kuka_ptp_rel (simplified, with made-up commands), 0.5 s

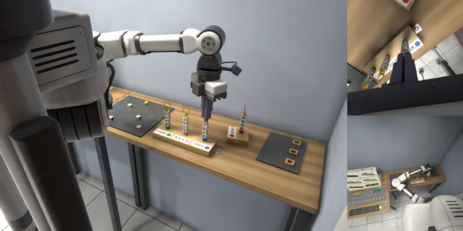R joints -57 90 82 126 85 96 130, 621 -43 924, 0 0 -100, -34 -94 0, 2. Torso joints 616. Base. Camera 50 -386 1323, 66 54 -52, 63 -77 -1

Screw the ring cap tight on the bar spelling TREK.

PTP_REL {A1 0.09, A2 -0.90, A3 -0.45, A4 -0.01, A5 0.41, A6 0.74, A7 30.78}
GRIP(0.0)
